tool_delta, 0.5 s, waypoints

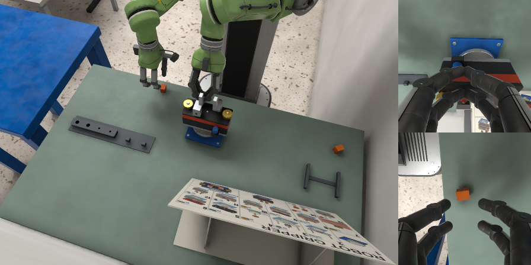R -151 738 617, 0 100 0, -27 0 -96, 37, tips 19 -26 146, 18 27 146, -18 27 146, -18 -27 147. L 10 683 502, -13 91 -40, 95 0 -30, 0, tips 18 4 146, 18 -6 147, -18 -5 146, -18 5 146. Base. Camera 1603, 0 88 48, 100 1 0

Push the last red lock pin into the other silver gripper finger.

R500500500500500499499t500500500i500500500m500500500r500500500 L490500504500500500504t500508500i500495499m500494501r500507501 B499501500
